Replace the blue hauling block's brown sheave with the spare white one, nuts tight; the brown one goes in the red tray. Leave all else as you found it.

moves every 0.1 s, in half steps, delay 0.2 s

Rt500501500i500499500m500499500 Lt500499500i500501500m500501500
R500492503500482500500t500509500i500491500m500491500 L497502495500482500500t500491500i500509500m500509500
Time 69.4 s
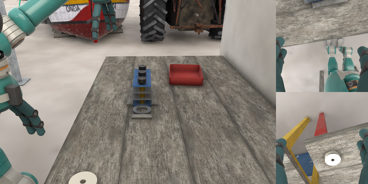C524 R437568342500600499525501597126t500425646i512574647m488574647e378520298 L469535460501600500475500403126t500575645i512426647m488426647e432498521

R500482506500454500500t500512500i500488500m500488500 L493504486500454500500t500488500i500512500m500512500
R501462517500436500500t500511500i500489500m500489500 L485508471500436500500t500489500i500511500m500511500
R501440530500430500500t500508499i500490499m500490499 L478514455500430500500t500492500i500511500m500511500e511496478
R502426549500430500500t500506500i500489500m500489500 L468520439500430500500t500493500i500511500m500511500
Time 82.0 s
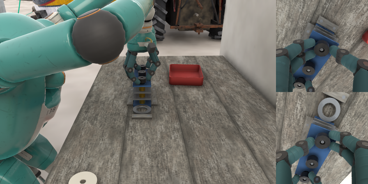C524 R500568432500600503402501480025t500478644i512520646m488521646e479517358 L502566462500600496598500520023t500521643i512480646m488481646e479503535

R500498500499618504500t500498501i500502500e492478501 L498500499500618494500t500498500
R500500500498618506500 L498502499500618494500
R498500499500616506500t500503501i500497501m500497501e492478501 L500500500498618496500t500501502i500504500m500502501e509518502
R498500499500616506500 L500500500498616496500t500504502i500505500m500503501
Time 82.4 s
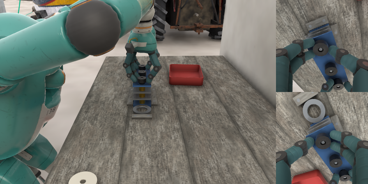C524 R500568431500600503429498571029t500476645i512523646m488523646e477513358 L502567462500600496571497430023t500520644i512479647m488480646e481508535

R497500500500608503500t500505500i500496500m500496500 L498500499500608494500i500505500m500498500
R498500499500572503500t500502500m500498500e493484502 L498500499500572497500t500488495i500510496m500509496
R501500498502524501500t500511496i500492497m500492497 L500500497500524500500t500472487i500521491m500520491
R501500498501462498500t500523489i500482493m500482493 L503500497499460502500t500464478i500528485m500529486
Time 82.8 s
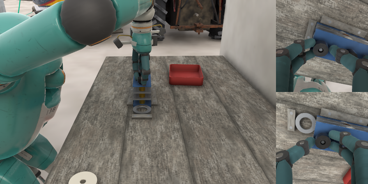C524 R499568431500600503490497599022t500480646i512519647m488519647e475509358 L501567462500600497509497401024t500522645i512482647m488481646e482511536

R501500498500408497500t500534480i500472487m500474488 L501498498500408503500t500468481e491480498
R503498500500384494500t500534480i500473487m500474488 L503498500502384504500t500468481i500529486m500529487
R502498501500380494500t500532481e507516501 L503498500502380504500
R502498501500380494500t500531482i500474488 L502498501502380504500e487474500
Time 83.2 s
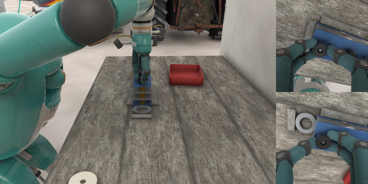C524 R500568431500600504454497589016t500484644i512517646m488516645e477513357 L502567461500600497546497411015t500516643i512484645m488483645e481508535

R502498501500380494500t500530483i500475489m500476489 L500498500499380504500m500529486
R500498503501380496500i500476489 L500498500499380504500
R500498503501380496500t500529484e509518502 L499498502500380506500e487476497
R499498502501380493500m500477490 L499498502502380504500
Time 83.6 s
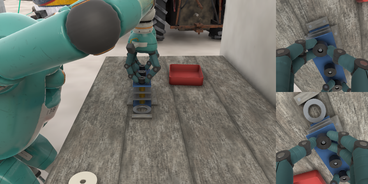C524 R500568431500600504402499520015t500484644i512516646m488516645e479517358 L502567462500600496598499480015t500516643i512483646m488484646e479504535

R499498502501378493500i500477490e504512501 L497498500502380504500
R499498502500380494500 L497498500500380506500
R499498502501390496500t500522489i500483493m500483493 L498498499500388506500t500475487i500522490m500522490
R500500500501432496500t500508497i500494498m500494498 L497498497500432503500t500491496i500508497m500508497
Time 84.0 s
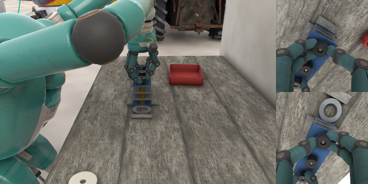C524 R500568432500600503430502429015t500484644i512516645m488516645e480520359 L502567463500600496570502571015t500516643i512484646m488484646e476499534

R500500500501480498500t500499500i500501500m500501500 L500498497500480500500t500501500i500499500m500499500
Rt500498500i500502500m500502500 L500500497t500502500i500498500m500498500
Rt500497500i500503500m500503500 Lt500502500i500497500m500497500
Rt500497500i500503500m500503500 Li500497500m500497500
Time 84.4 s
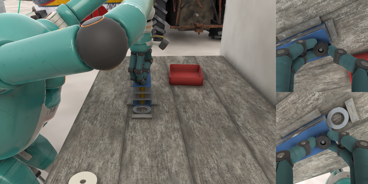C524 R500568432500600503453503412020t500481645i512518646m488518646e481522359 L502566462501600496546503589020t500519644i512482646m488482646e476497534

L500500500
R498500499500508500500i500502500 L500500500500510500500i500499500e498496499
R500500497500548500500i500501500 L500500500500550500500e503504500
R501500498500592503500t500499500m500501500e493480496 L500500500500592497500
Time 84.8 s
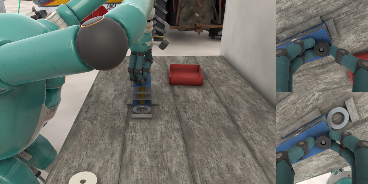C524 R500568432500600503451503413026t500478645i512521646m488521646e481522359 L502566462500600496549503587024t500520644i512479646m488480646e475497534

R500500500500612506500t500498500i500501500m500502500 L503500500498612496500
R500498500500616506500i500502501 L501500498498616496500
R501500498499618504500m500502501e493480499 L500502500498616496500
R501500498499618504500 L500500500500616494500i500499500m500499500
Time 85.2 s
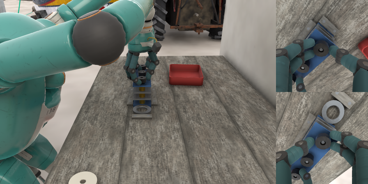C524 R500568432500600504409502460028t500477645i512522646m488522646e479519358 L502566462500600496592502540024t500520643i512479646m488479646e478501535

R498500499500616506500t500499500e491478498 L500500500500618494500e509518502
R498500499500616506500 L500500497498618496500
R498500499499618504500 L500500497498618496500t500502501i500499500m500499500
R498500499499618504500t500503501i500496500m500495500e492478501 L498502499498616496500t500500502i500504500m500503500e509520502
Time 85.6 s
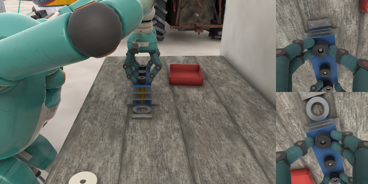C524 R500568431500600504410498544031t500476645i512523647m488524647e478514358 L502567462500600497590499456024t500520643i512479646m488479646e480506535

R498500499500616506500t500504501i500495500m500494500 L497500500500616494500t500499502m500504501
R500498500500610506500t500504500i500495500m500494500e489476498 L498498499500610494500t500498501i500504500
R498500499500574503500t500503500i500498500m500498500 L500500500500574497500t500496500i500503500m500504500
R501500498500524500500t500505498i500496499m500496499 L501500498498524499500t500495498i500503499m500504498
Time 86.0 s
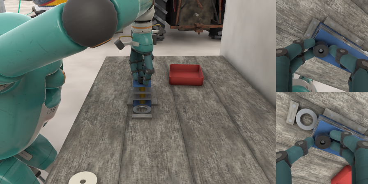C524 R499568431500600504474496597024t500478646i512520647m488519647e476510358 L502566462500600497526497403022t500520645i512481646m488481647e482511536

R501500498500460497500t500511496i500492497m500492497 L501500498499460502500t500489496i500508498m500508497
R503500500500408497500t500515494i500489496m500489495 L501500498502408504500t500485493i500511495m500512495e493480496
R502500501500384497500t500513495i500488496m500490496 L501500498500384506500t500486494i500510496
R500500500501380496500i500488496m500490497e507518498 L500500500502380504500t500491497i500507498m500510497
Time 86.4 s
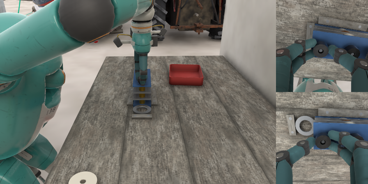C524 R500568431500600504475497597019t500482645i512519647m488517646e476511358 L502567462500600496526496403019t500518645i512483646m488481647e482510536

R500500500501380493500t500513495i500487496 L500498500502380504500t500490496i500509497m500512496
R500500500500378494500 L500500500500380506500t500488496i500510497m500513496e487474497
R502500501500380494500t500514494i500486495m500489496e507518501 L500500500499380504500t500486495i500511496m500514495
R502500501501380496500i500487495 L500498500502380504500
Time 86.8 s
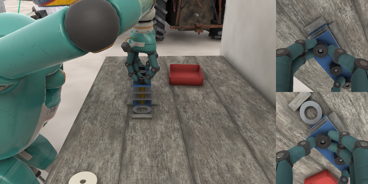C524 R500568432500600503405499531018t500482645i512518646m488516646e478515358 L502567462500600497595499469018t500517644i512483646m488481646e480505535

R502500501501380496500 L501500498502380504500
R502500501500380494500e506514502 L501500498500380506500
R500500500501380493500 L500500500500380506500
R500500500502388494500t500511496i500490497m500492497 L501500498502388504500t500490496i500508497m500511496
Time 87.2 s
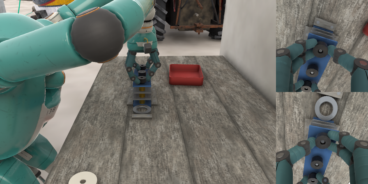C524 R500568432499600503411501455018t500482645i512518646m488516646e480520359 L502567463500600497589501545017t500517645i512484646m488481647e477500535

R503500500500432497500t500504499i500497499m500497499 L501500498500432503500t500497499i500503499m500504499
R503500500500488500500t500499500i500501500m500501500 L503500497500488500500t500501500i500499500m500499500
R503500500502550501500t500498499i500502500m500502500e495486496 L503500497498548499500t500502500i500498500m500498500e503504500
R503500497500594503500t500497499i500503500m500503500 L503500497498594496500t500503500i500497500m500497500
